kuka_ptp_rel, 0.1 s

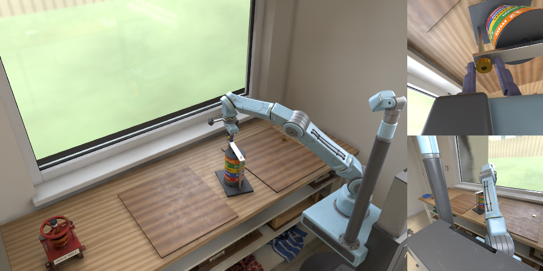R joints -41 47 -25 48 -16 107 98, 608 335 238, 0 0 -100, -94 33 0, 32. Torso joints 464. Base. Camera -533 1281 1241, 68 -47 -56, -57 -82 -1

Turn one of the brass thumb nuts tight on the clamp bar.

PTP_REL {A1 0.99, A2 0.38, A3 2.73, A4 -1.28, A5 -2.17, A6 0.83, A7 -11.03}
GRIP(31.5)
